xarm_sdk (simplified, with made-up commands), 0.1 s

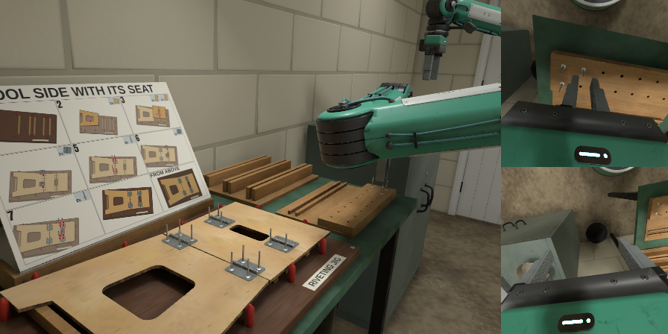R 458 -345 319, 0 0 -100, 0 100 0, 110. L 474 1 59, 0 0 -100, 1 100 0, 20. Base. Camera 218 972 338, 56 -78 -27, -81 -59 4
right.set_servo_cartesian([457.9, -345.5, 318.8, 179.9, -0.1, -180.0])
right.set_gripper_position(850)
left.set_servo_cartesian([473.7, 1.2, 59.5, 179.8, 0.0, 179.7])
left.set_gripper_position(155)
base.move(0.0, 0.0, 0.0)

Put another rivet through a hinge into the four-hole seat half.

right.set_servo_cartesian([458.3, -344.9, 319.4, 180.0, -0.1, -180.0])
left.set_servo_cartesian([471.9, -2.3, 41.3, 180.1, 0.0, 179.7])
